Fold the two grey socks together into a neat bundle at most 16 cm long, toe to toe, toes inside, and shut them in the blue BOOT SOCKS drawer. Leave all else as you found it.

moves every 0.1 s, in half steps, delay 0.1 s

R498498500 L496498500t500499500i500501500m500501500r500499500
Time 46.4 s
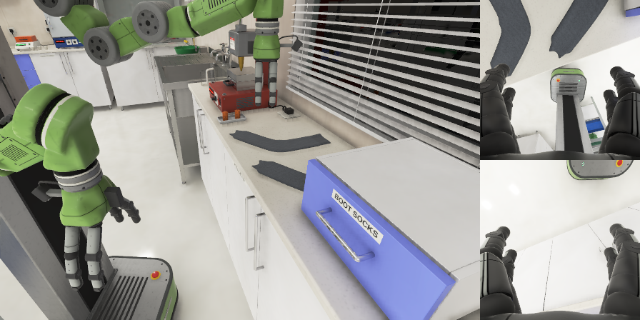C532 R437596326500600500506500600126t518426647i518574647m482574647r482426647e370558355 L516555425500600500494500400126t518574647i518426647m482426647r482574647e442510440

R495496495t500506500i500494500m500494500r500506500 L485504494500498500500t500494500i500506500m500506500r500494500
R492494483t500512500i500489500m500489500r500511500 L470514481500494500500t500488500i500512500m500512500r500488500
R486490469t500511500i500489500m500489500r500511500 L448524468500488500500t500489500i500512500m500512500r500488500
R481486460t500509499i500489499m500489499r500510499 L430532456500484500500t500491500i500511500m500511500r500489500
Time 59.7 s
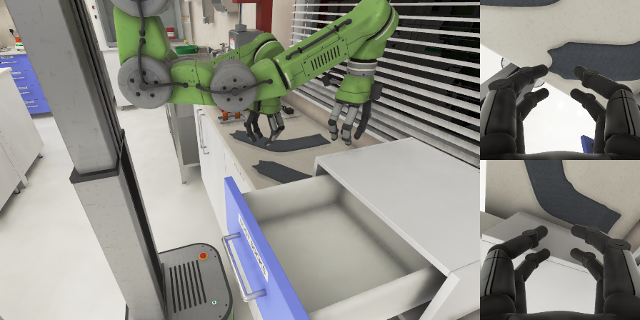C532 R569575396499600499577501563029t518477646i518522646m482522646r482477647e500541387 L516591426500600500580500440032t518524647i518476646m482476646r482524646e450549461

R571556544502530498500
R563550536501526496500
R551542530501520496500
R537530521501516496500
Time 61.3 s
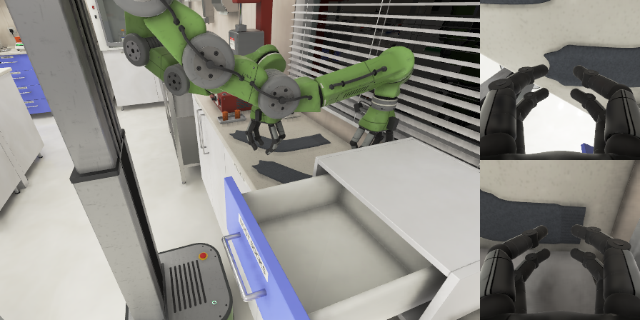C532 R594602409499600500592501539029t518477646i518522646m482523646r482477647e519545393 L518602426500600500580501440032t518524647i518476646m482476646r482524646e451554460

R519556504 L504556497
R509546504502502498500 L500544500500502498500
R500536502 L496534501
R496524501500502498500 L496522501
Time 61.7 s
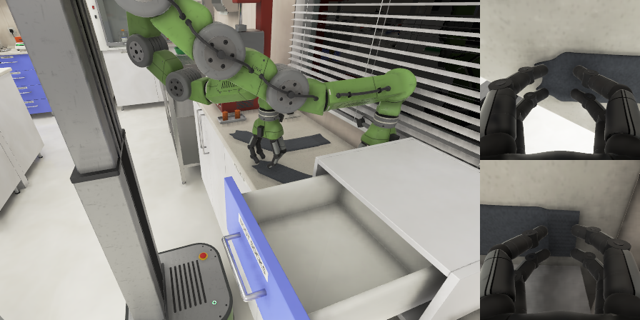C532 R597613410499600500593501537029t518477646i518522646m482523646r482477647e522542394 L519613425500600501580501439032t518524647i518476646m482476646r482524646e450558461

R496512501 L498512500
Rt500503499i500495499m500495499r500506498 L498506502
Rt500508498i500488497m500488497r500513496 L496504503
Rt500512496i500482494m500482494r500519493
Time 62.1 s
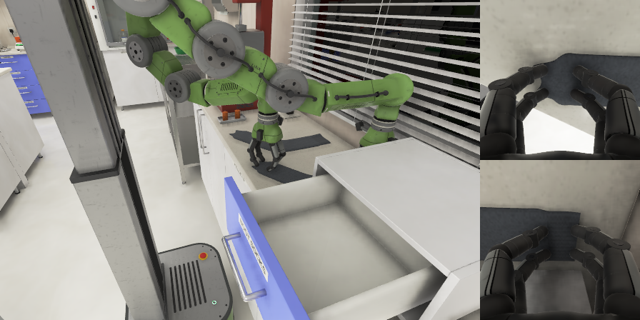C532 R597614410500600500593500537021t518480645i518518645m482518645r482482645e522542394 L519614425501600500580500439031t518524646i518476646m482476646r482523646e450559461

Rt500509498i500487496m500487496r500513496
Rt500504499i500496499m500496499r500505499
Rt500500501i500502502m500502502r500499502 Lr500501501
Rt500498502i500504503m500503502r500498502
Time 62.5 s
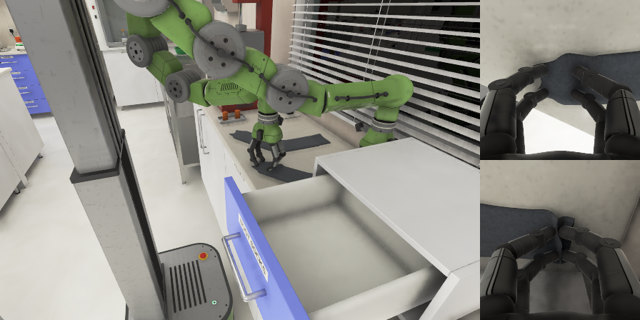C532 R597614410500600500593501537004t518488644i518508643m482509643r482491643e522543394 L519614425501600500580500440031t518524646i518476646m482476646r482523646e450559461

Ri500505503m500503502r500497502 Lr500502501
Rt500498502m500503502r500497502 Lm500499500
Rm500503502
Rt500498501i500503501 Li500499501
R498504500r500498501 Lm500499501
R498506500i500502501m500502501 L496506503
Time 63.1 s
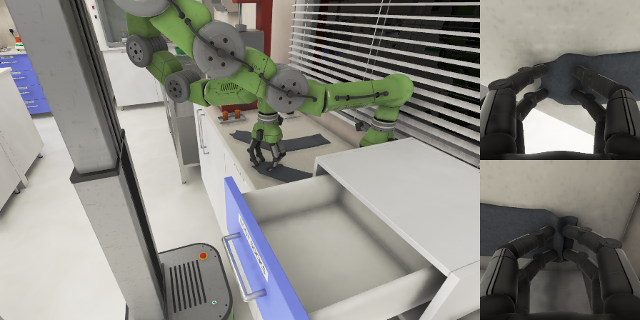C532 R597614410500600500593500537009t518487645i518512645m482512645r482489645e522542394 L519614425501600500580499440031t518524646i518476647m482476646r482523646e450559461

R496506499r500498501
Rt500499501i500502501 Li500499500
R496506499500500500500
hold
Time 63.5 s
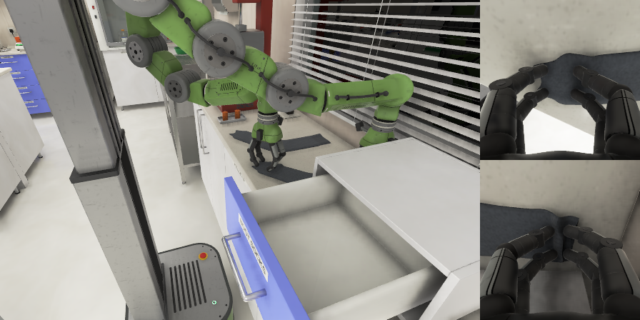C532 R597614410500600500593500537010t518486645i518512645m482512645r482489645e522542394 L519614425501600500580500439031t518524647i518477647m482476647r482524647e450559461

Rm500503501 Li500498500r500503500
Lr500503500
Lr500503501
Rm500502501 Lr500502501
Lm500498500
Rr500498501 Li500499501
Rt500503499i500495499m500495499r500505499 L498506500t500496500i500503500m500504500r500497500
Rt500514494i500480491m500480491r500520491 L500506500t500495500i500504500r500496500
R494508499t500525486i500465478m500466478r500534478 L502508500i500505500r500496500
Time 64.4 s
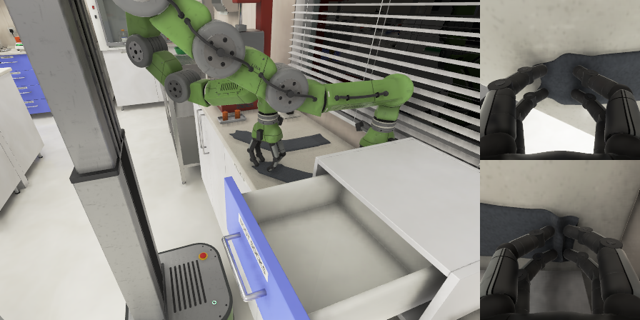C532 R597614410500600500593500537006t518488645i518510645m482510645r482491645e522542394 L519614425501600500580499439030t518522646i518476646m482477646r482523646e451559460

R494506499t500528482i500462471m500461470r500539470 L502508498t500495500i500505500m500505500r500496500
R494504499i500463472m500461471r500539471 L500506498t500496500i500504500r500496500
R493504497 L500506500t500496500i500504500m500504500r500496500
R491504498 L502506500t500496500i500504500m500504500
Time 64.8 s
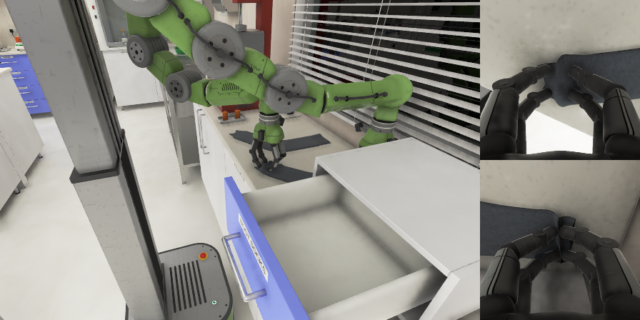C532 R597614410500600500593500537000t519491644i518507643m482508643r482493643e522543394 L520614424501600500580500439018t518516646i518482646m482483646r482518646e452558460

L502506498t500496500i500504500m500504500r500497500
R494504499 L502506498t500496501i500504501m500504501r500497501
R494504499 L502506498t500496501i500504501m500504501r500497501
R492504500 L502506498t500496500i500504500m500504500r500497501
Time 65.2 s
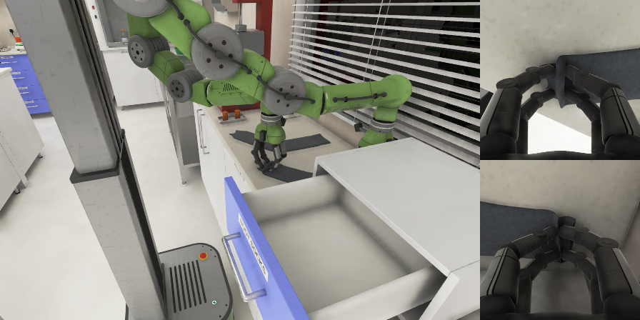C532 R596614410500600500593500537000t519491644i518507643m482508643r482493643e521544394 L521614423501600500580500439008t518511646i518486646m482487646r482514646e453558459

Lt500495500i500505500m500505500r500496501
R493504497 L500508500t500495500i500505500m500505500r500496500
Lt500496500i500505500r500496500
R494496499 L496500501t500495500i500501500m500505500r500495500
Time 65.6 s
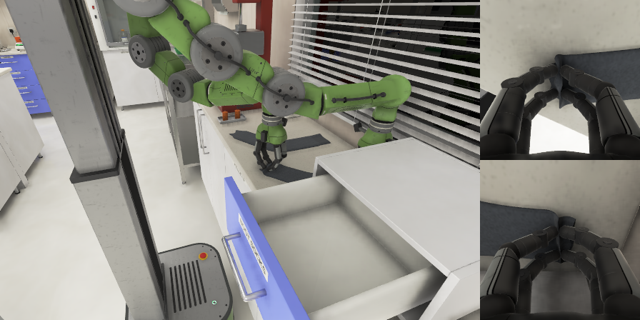C532 R596614409500600500593500537000t519491644i518507643m482508643r482493643e520545393 L522614423501600500580500439001t518506647i518489647m482492647r482509646e454558459

R494476499 L496480501t500499499m500506499
R494448499 L498454500t500499499m500507499r500494500
R491426498 L498428500m500508499r500493499
R487420499 L494422501r500492499
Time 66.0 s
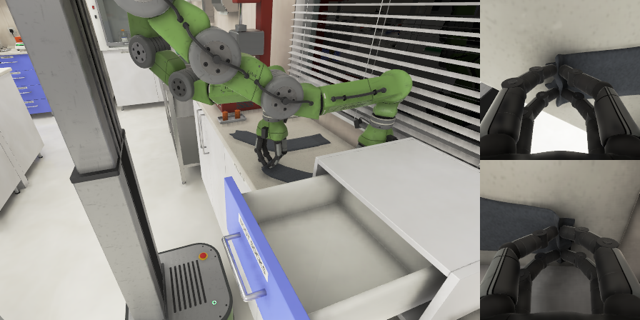C532 R595607409500600500593500537000t519491644i518507643m482508643r482493643e519546393 L522607423500600500580500439001t518506647i518488648m482492648r482509648e454555458

R489428498 L496430501t500490495i500516493m500517491r500482491
R492446500 L496450503t500477487i500534480m500535476r500465477
R496472501 L498474502t500467476i500546464m500548458r500452459
Lt500466475i500547462m500549457r500452458
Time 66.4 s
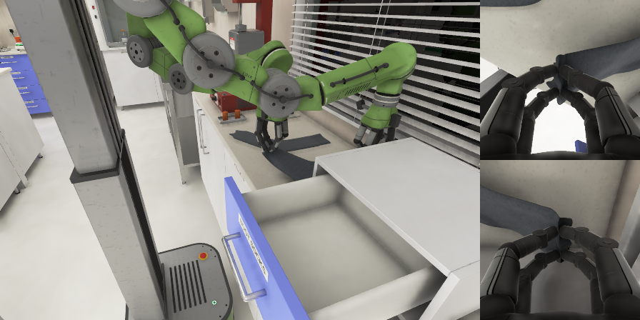C532 R593594409500600500593500537000t519491644i518507643m482508643r482493643e519544393 L521594423501600500580499439000t518505647i518490647m482493648r482508648e455550458

L500498500i500547463m500548458r500452459
hold
hold
hold
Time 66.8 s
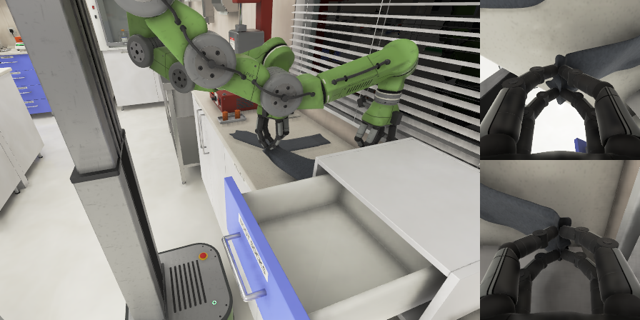C532 R594594409500600500593500537000t519491644i518507643m482508643r482493643e519544393 L522594423500600500580500440000t518505646i518490647m482493648r482508648e455550458

hold
hold
hold
hold
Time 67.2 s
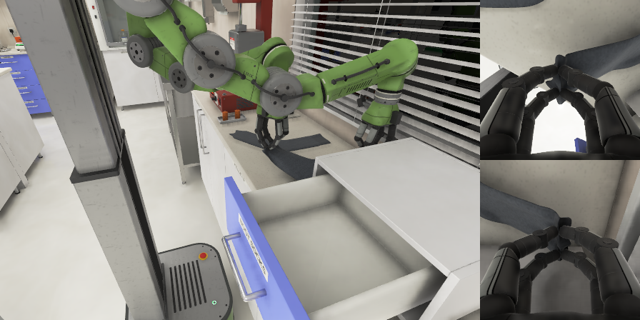C532 R593594409500600500593500537000t519491644i518507643m482508643r482493643e519544393 L522594423500600500580500439000t518505646i518490647m482493648r482508648e455550458

hold
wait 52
R495496503 L495500505
R488496521 L488498523
R478498543 L478498543
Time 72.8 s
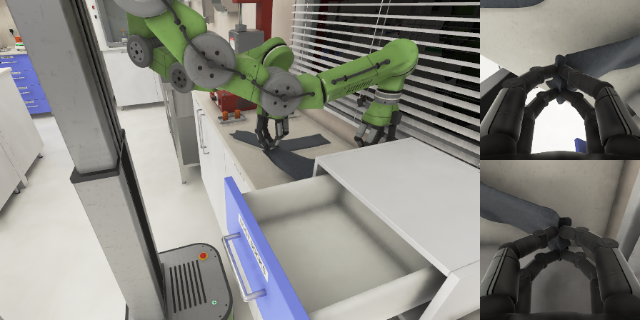C532 R593594409500600500593500537000t519491644i518507643m482508643r482493643e518544394 L521594424500600500580500439000t518505646i518490647m482493648r482508648e454550459

R467496568500498500500 L469500568
R460496584 L463498586
R458496591500498500500 L458498593
R459496588 L460498590
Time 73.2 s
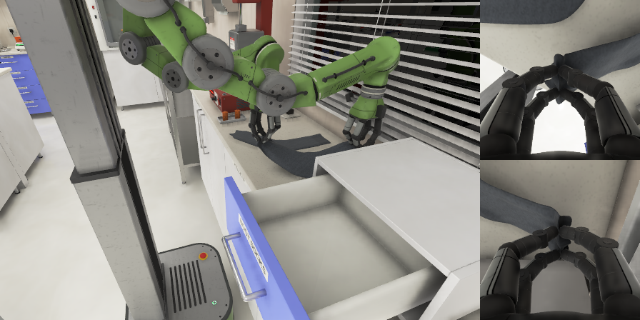C532 R587594425500600500593500538000t519491644i518507643m482508643r482493643e514546401 L515593439501600500580499439000t518505646i518490647m482493648r482508648e443551467

R459496588500498500500 L461498588
R459498588 L461500588
R461498586502498500500 L461500588
R461500586 L462502590
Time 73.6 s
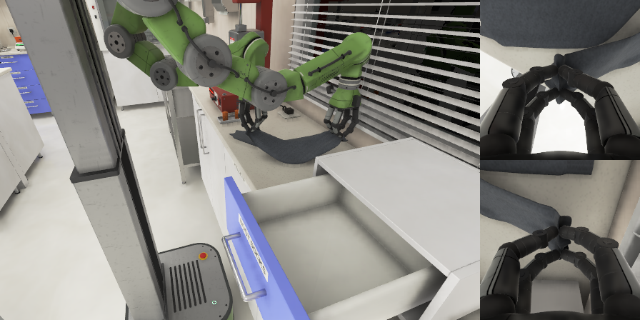C532 R578593444500600499592500539000t519491644i518507643m482508643r482493643e511546410 L506593458501600499580499439000t518505646i518490647m482493648r482508648e431551473

R465510585502498500500 L466514589
R472526581 L471528584
R484548569 L484550569
R497562552 L497564554
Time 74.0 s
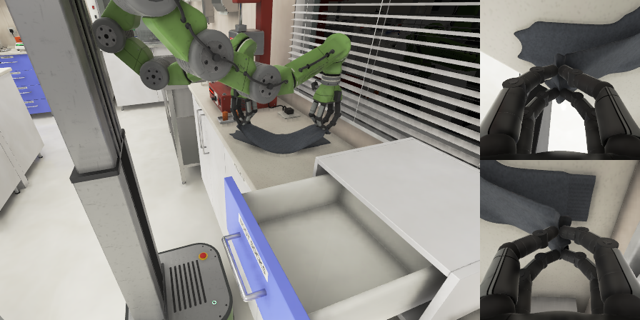C532 R571598463500600499592500540000t519491644i518507643m482508643r482493643e509543419 L500598477500600499580499440000t518505646i518490647m482493648r482508648e424553473

R502560536 L502562538
R505550523 L501550526
R503536516 L502536518
R500524510 L500524510
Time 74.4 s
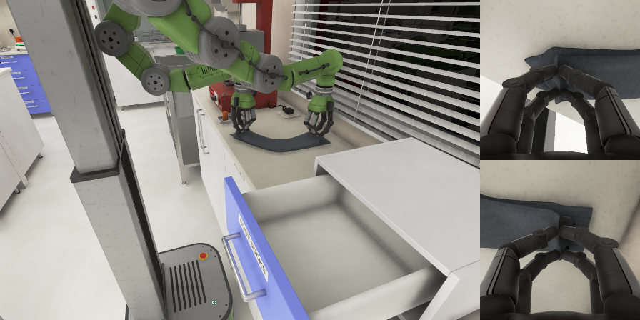C532 R572610471499600499592501540000t519491644i518507643m482508643r482493643e512538424 L500610485500600500580500439000t518505646i518490647m482493648r482508648e424557473

L497512505
hold
hold
hold
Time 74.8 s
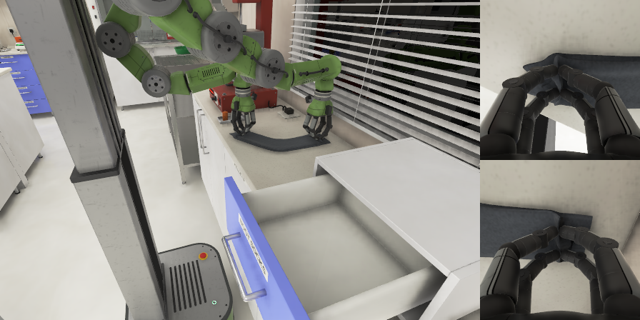C532 R572612472500600500592500540000t519491644i518507643m482508643r482493643e512537424 L500613486500600500580500440000t518505646i518490647m482493648r482508648e424558473

R500500498
hold
hold
L499500496
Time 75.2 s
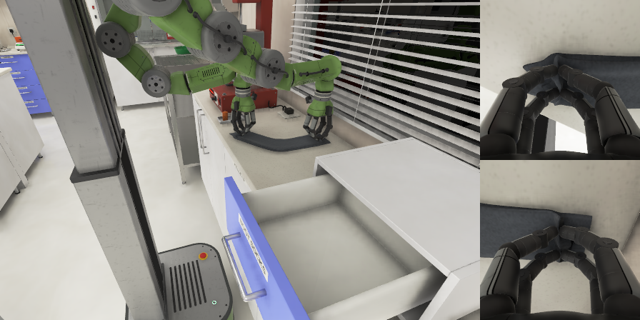C532 R572613472500600500592500540000t519491644i518507643m482508643r482493643e512537424 L500613486500600500580500439000t518505646i518490647m482493648r482508648e424558473

hold
hold
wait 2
R502496498t500524485i500467476m500465476r500535476 L496498501t500470479i500542468m500544464r500457465
R504492499t500509495i500485491m500483491r500517491 L493494504500502500500t500489491i500522486m500522484r500478484
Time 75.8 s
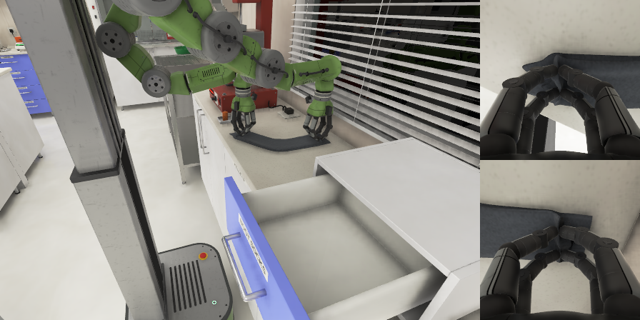C532 R572612472500600500592500540000t519491644i518507643m482508643r482493643e512537424 L500613486500600500580500439000t518505646i518490647m482493648r482508648e424558473

R504484501t500491501i500509501m500507501r500492501 L491488504t500513499i500494498m500492497r500508497
R502474500500498500500t500484503i500518503m500517503r500482503 L491484504t500522500i500482500m500480499r500520499
R495462495500492500500t500482503i500521504m500520503r500480503 L486488503t500524502i500478502m500477501r500523501
R487454488500484500500t500490502i500514503m500514503r500486503 L482494504t500513501i500484502m500483501r500517501
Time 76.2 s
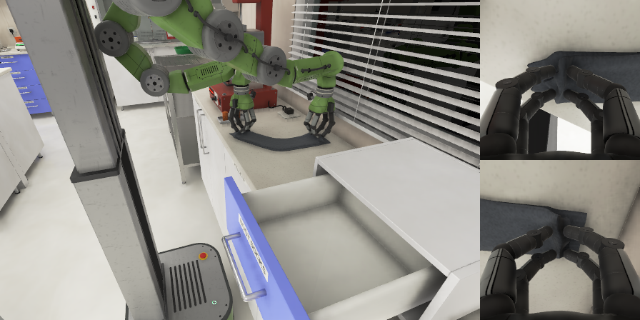C532 R573607472500600500591500542027t519477646i518520646m482521646r482479646e512537424 L498610487500600500579500439031t518525646i518478646m482478646r482522646e422557473

R481452469500478500500t500498501i500505501m500505501r500495501 L486502503t500503500i500495500m500494500r500506500
R477450450500472500500t500501500 L494510499
R477454437498472500500m500499500r500501500 L497514496i500501500r500499500
R479460437498472502500 L499516496
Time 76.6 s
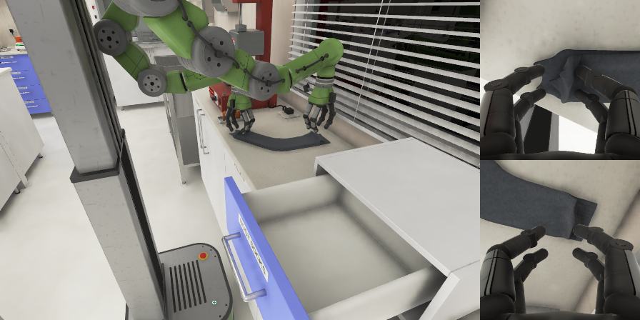C532 R569597463501600501581499558034t519475647i518526647m482526647r482474647e507546417 L496612488500600500579500439040t518528646i518472646m482472646r482529646e421557473

R482466444498476502500 L500514498
R485472458498482502500 L498510498t500495499i500508498m500508498r500493499
R491484475498490502500 L498506500t500488497i500518495m500518495r500483496
Lt500484495i500524492m500524492r500477493
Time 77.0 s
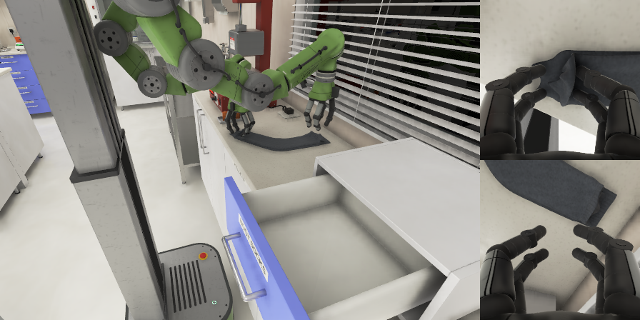C532 R566591454500600501572499569034t519475646i518526647m482525647r482475647e504549412 L497614488500600500579500439027t518523645i518480645m482479645r482522645e421558473

Lt500489498i500514496m500515496r500485496
R498500500498500500500 Lt500496500i500504500m500504500r500496500
Lt500501502i500497503m500498503r500502502
R498498498 Lt500502503i500496504m500497503r500503503
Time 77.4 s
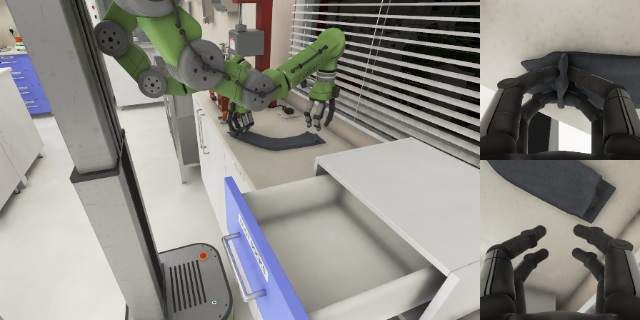C532 R566591454500600500572500569034t519475646i518526647m482525647r482475647e504549412 L497614488500600500579500439005t518512643i518491642m482490642r482511642e421558473

Li500496503m500497503r500503503
Lt500503502i500497502m500497502r500503502
L498502498t500502502
Lr500503502
L498500498t500502502i500498501
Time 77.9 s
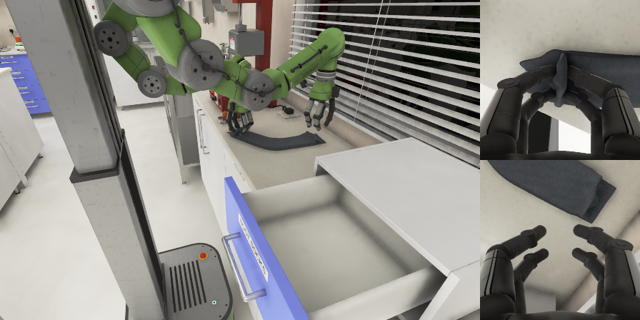C532 R566591454500600500572500569034t519475646i518526647m482525647r482475647e505549412 L497614488500600500579500439009t518512645i518488645m482487645r482512644e421558473

L498496498m500499501
L498490498i500499501
L498486498
L498482498
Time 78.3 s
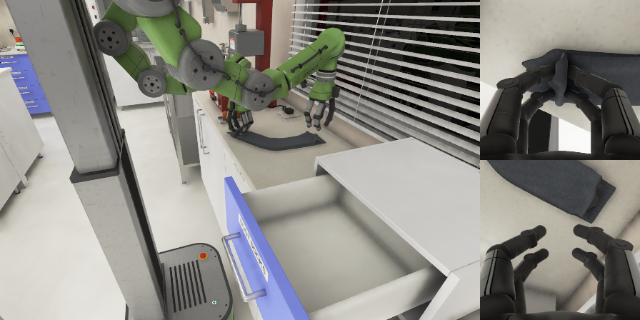C532 R566591454500600500572500569034t519475646i518526647m482525647r482475647e505549412 L497612488500600500579500439012t518514646i518486646m482486646r482514646e421557473

L498480498
L500478498
L500480498
L500484498
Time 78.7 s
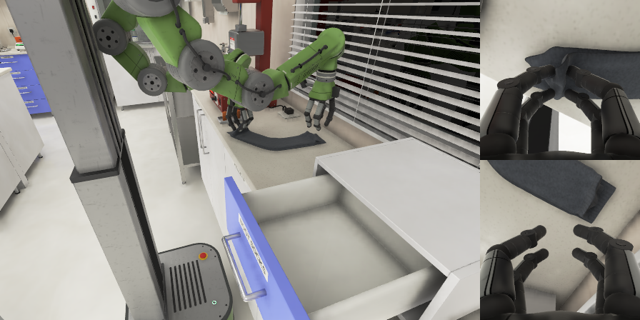C532 R566591454500600500572500569034t519475646i518526647m482525647r482475647e504549412 L497608488500600500579500439012t518515646i518486646m482486646r482514646e421556473

L498488498
L498490498
hold
Lt500504500i500495500m500496500r500504500
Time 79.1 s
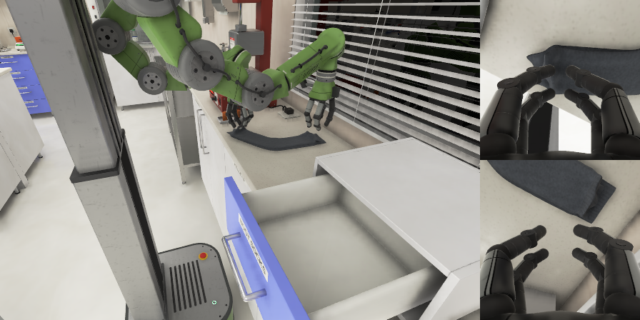C532 R566591454500600500572500569034t519475646i518526647m482525647r482475647e504549412 L497606488500600500579500439012t518515646i518486646m482486646r482514646e422555473

Lt500509500i500490500m500490500r500510500
Lt500512500i500487500m500487500r500512500
hold
hold
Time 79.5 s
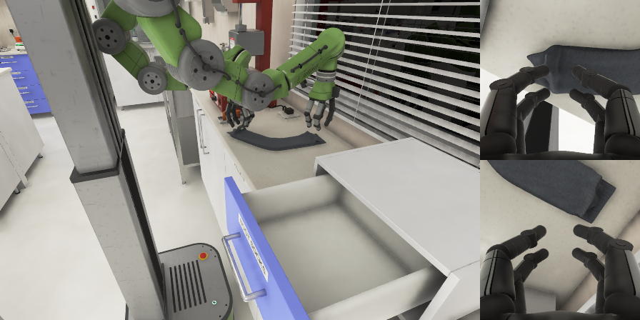C532 R566591454500600500572500569034t519475646i518526647m482525647r482475647e504549412 L497606488500600500579500439035t518526647i518475646m482475646r482525646e422555473

L495500503500504500500t500501500i500498500
L489502508500506500500t500501500i500499500r500502500
L488502509
L488504509
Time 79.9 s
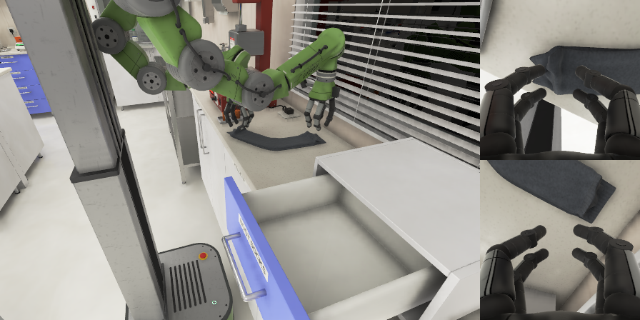C532 R566591454500600500572500569034t519475646i518526647m482525647r482475647e504549412 L495606489500600500577500437039t518528647i518473646m482473646r482528646e420555472

L489508508
L489512506
L493514504
L496516503
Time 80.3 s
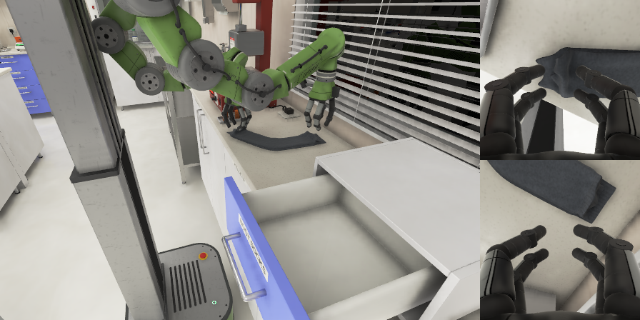C532 R566591454500600500572500569034t519475646i518526647m482525647r482475647e504549412 L493609491500600500577500437039t518528647i518472646m482473646r482528646e419556472

L496516501
L498514498
L500512498
L498512500
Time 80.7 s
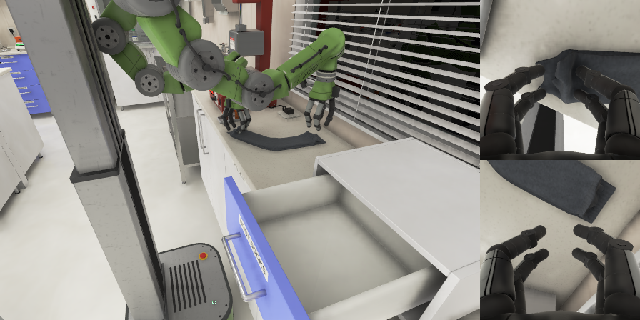C532 R566591454500600500572500569034t519475646i518526647m482525647r482475647e504549412 L493612491500600500577500437039t518528647i518472646m482473646r482528646e419557472

L498508500
L498506498
L498506498r500500501
Lr500500501
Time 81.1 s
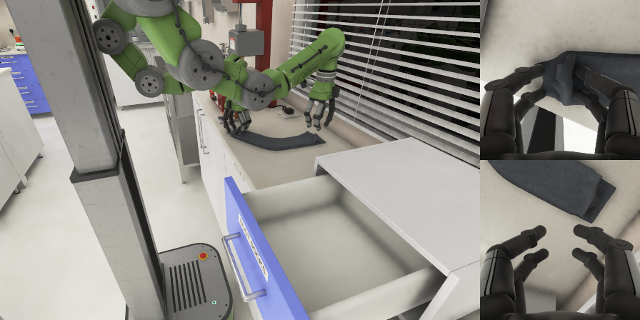C532 R566591454500600500572500569034t519475646i518526647m482525647r482475647e504549412 L493614491500600500577500437039t518527646i518472646m482473646r482528646e419557472

hold
hold
R493496487500494500500t500494500i500505500m500506500r500494500 L500506498t500496500i500504500m500504500r500496500
R488494472500486500500t500489500i500511500m500511500r500489500 L501506496
R483494457500480500500t500484500i500516500m500516500r500484500 L501506494t500496500i500504500r500496500
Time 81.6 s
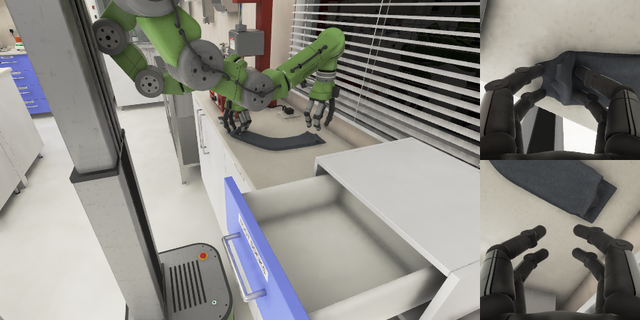C532 R565591452500600500570500572039t519472646i518528647m482528647r482472647e503550410 L494614491501600500577499437035t518525646i518474646m482474646r482526646e419557472

R480494445500476500500t500483500i500518500m500518500r500482500 L501506494t500496500i500504500m500504500r500496500
R478492443500474500500t500482500i500519500m500519500r500481500 L501506496t500496500i500504500m500504500r500497501
R478492443498474500500t500482500i500519500m500519500r500481500 L501506496i500504500m500504500r500497501
R478492443498474500500t500482500i500519500m500519500r500481500 L501506494t500497501i500504500m500504500r500497501
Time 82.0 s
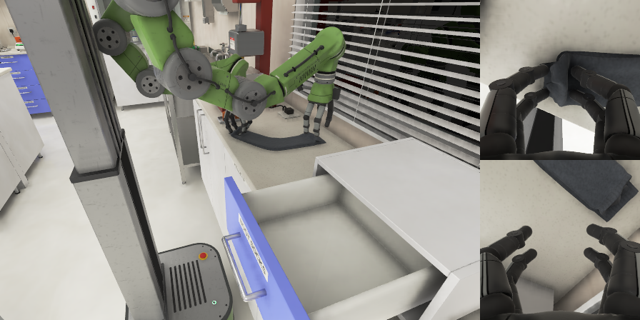C532 R561589441501600501556499583082t519450647i518549647m482549647r482451647e497552403 L495614490501600500577499437026t518520646i518479646m482479646r482521646e420558472

R478492443498474502500t500481499i500518499m500518499r500482499 L501506496t500497501i500504500m500504500r500497501
R478492443498474502500t500485500i500516499m500516499r500484499 L501506496t500497501i500504500m500504500r500497501
R478492443498474500500 L501506494t500496500i500504500m500504500r500497501
R478492443498474500500i500505500 L501506494t500496500i500504500m500504500r500497501
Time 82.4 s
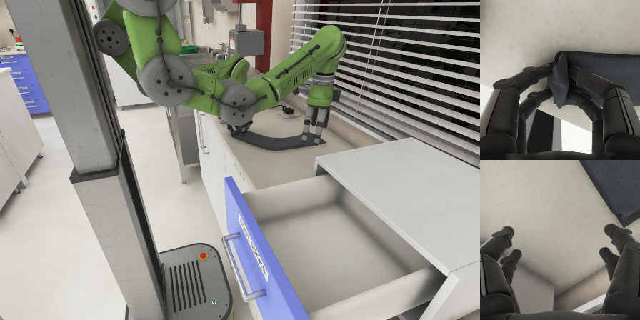C532 R557588428500600500538500592126t519428646i518571646m482571647r482429647e491552396 L496614489501600500577499437016t518515646i518483646m482483646r482515646e421558473

R478492445498476502500t500499500 L501506496t500497501i500504500m500504500r500497501
R479494451498478502500 L501506496t500497501i500504500m500504500r500497501
R483496459500482500500 L501506496t500497501i500505500m500504500r500497501
R488496470500486500500 Lt500496501i500505500m500504500r500497501
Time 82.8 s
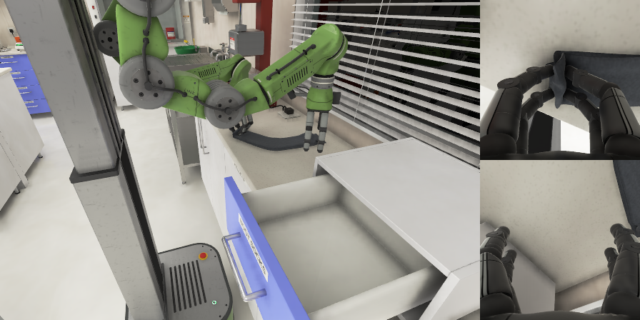C532 R552586417500600500521500598126t519426647i518574647m482574646r482426646e484551390 L497614488501600500577500437007t518510646i518487647m482487646r482510646e422558473

R492496479498490500500 Lt500496501i500505500m500505500r500497501
L496506499t500495500i500506500m500505500r500496501
R498500498 L496506499t500500499i500507499m500506499r500495500
L503498493500498502500t500500499i500505499m500508499r500494500
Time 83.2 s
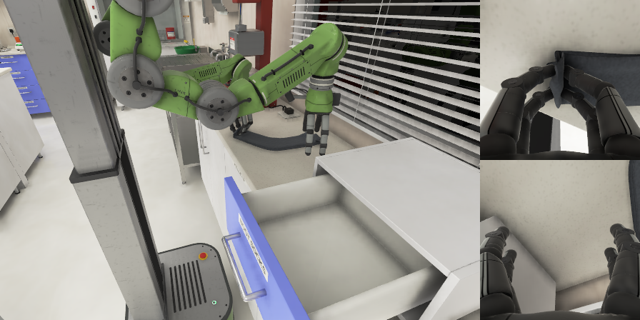C532 R551586413500600500515500599126t519426647i518574647m482574646r482426646e483550389 L497613488501600500577500437003t518507648i518488648m482488648r482508647e422558473

R498498500 L509488486500494502500t500498499m500504498r500498499
L522470479500488500500t500484493i500522489m500522489r500480489
L529456471500484500500t500472484i500538475m500538475r500464474
L534450466500482500500t500464475i500548461m500547462r500455461
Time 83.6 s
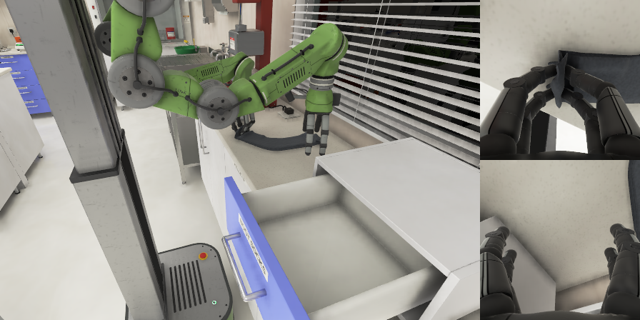C532 R551586413500600500515500599126t519426647i518574647m482574646r482426646e483550389 L501609485500600500581500442001t518508647i518490648m482489648r482507647e426556474

L536448466500482500500i500547461
L536448468500482500500r500456463
L538452467498480500500i500547462
L546466466498478498500
